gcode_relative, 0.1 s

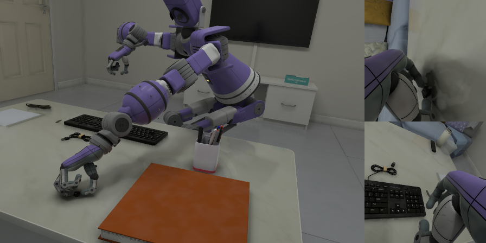R 511 -60 662, 0 0 -100, 98 21 0, 12, tips 17 28 106, 17 67 108, 6 43 74, -10 40 66. L 757 552 452, 11 55 -83, -98 20 0, 12, tips 17 -28 107, 18 -66 108, 6 -43 74, -10 -40 66. Camera 801 1211 890, -43 -85 -32, -90 43 8

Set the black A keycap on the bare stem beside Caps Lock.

T1 G91 G1 X0.0 Y0.0 Z0.0 A0.0 B0.0 C0.0 S12.2
T2 G91 G1 X0.0 Y0.0 Z0.0 A0.0 B0.0 C0.0 S10.7
T2 M100 (index) -0.2 1.5 -0.1
